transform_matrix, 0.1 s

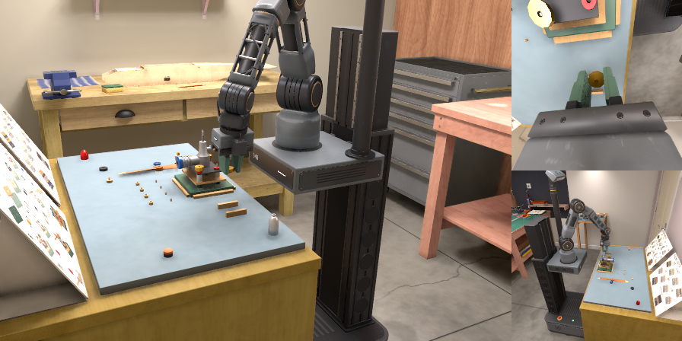R 365 170 114, 2 -17 -99, -100 -7 0, 23. Base. Camera 852 1285 550, -42 -84 -34, -90 44 2
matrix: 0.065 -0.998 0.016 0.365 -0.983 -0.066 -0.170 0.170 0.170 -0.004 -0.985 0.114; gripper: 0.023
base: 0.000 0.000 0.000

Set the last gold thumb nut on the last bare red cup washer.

matrix: 0.202 -0.979 0.034 0.361 -0.963 -0.205 -0.177 0.123 0.180 0.003 -0.984 0.121; gripper: 0.000
